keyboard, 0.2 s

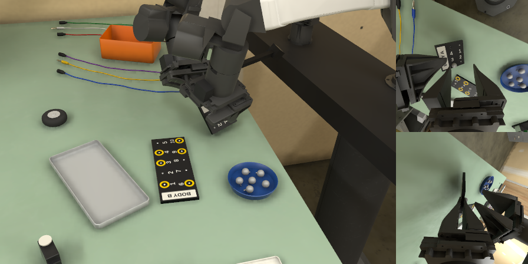R 44 508 778, 24 72 -65, 40 -68 -61, 5. L 70 490 726, -15 96 24, 63 28 -72, 51. Camera 563, 2 60 80, 100 -3 0

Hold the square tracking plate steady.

R> a7 f11 w5 k6 q8 l3 x5 L> a2 f1 w2 k3 e18 j7 x8
